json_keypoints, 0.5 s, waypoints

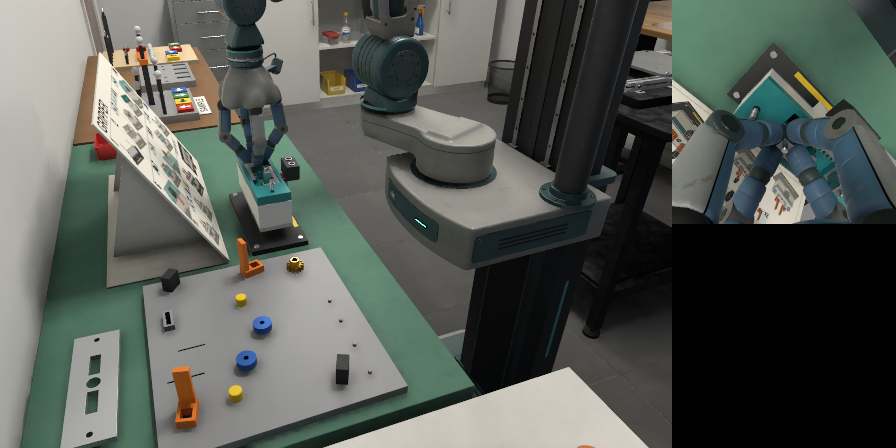R 400 -135 972, 0 0 -100, 2 100 0, 12, tips 0 -15 156, 17 0 157, 0 16 157, -15 0 157. Base. Camera 574 739 1359, -30 -80 -53, -93 36 -1
{"arm": {"points": [400.2, -135.8, 1091.9, 399.5, -151.6, 971.9, 400.1, -119.1, 972.0], "thumb": [0.0, -15.0, 156.4], "index": [16.5, 0.0, 157.2], "middle": [0.0, 16.5, 156.7], "ring": [-15.4, 0.0, 157.3]}, "base": [0.0, 0.0, 0.000]}

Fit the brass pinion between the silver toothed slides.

{"arm": {"points": [399.1, -136.0, 1105.5, 399.3, -154.1, 985.4, 399.8, -116.7, 985.6], "thumb": [0.0, -17.7, 156.9], "index": [17.1, 0.0, 157.2], "middle": [0.0, 18.0, 157.7], "ring": [-17.4, 0.0, 157.3]}, "base": [0.6, 0.0, 0.000]}
